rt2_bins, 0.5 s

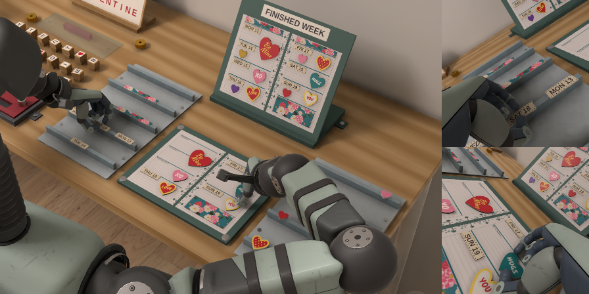R 478 -155 2, -11 36 -93, 96 29 0, 17, tips 14 17 91, 14 57 92, 6 36 57, -8 34 52. L 493 186 11, -5 -37 -93, -99 14 0, 4, tips 14 -27 91, 15 -51 92, 6 -36 62, -8 -34 55. Base. Camera -338 -545 1011, 63 34 -70, 47 -88 0

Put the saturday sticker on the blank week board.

0 128 128 128 128 128 128 187 128 128 128 127 132 128 128 128 131 128 128 130 128 128 128 128 128 128 245 128 131 128 129 131 128 128 128 128 128 128 128 128 128 128
